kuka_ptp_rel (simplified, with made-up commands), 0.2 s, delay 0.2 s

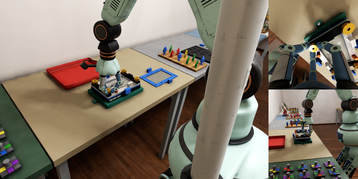R joints -13 22 122 -4 28 80, 380 92 76, 0 0 -100, 44 -90 0, 19, tips 0 -18 146, 15 10 146, -16 7 146. Torso joints 268. Base. Camera -133 478 509, 57 -61 -55, -69 -72 8

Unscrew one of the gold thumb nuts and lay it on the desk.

PTP_REL {A1 -0.01, A2 -0.12, A3 0.21, A4 -0.06, A5 -0.09, A6 -25.05}
GRIP(4.9)
SET_middle({middle_x 0.5, middle_y 1.1, middle_z -0.6})
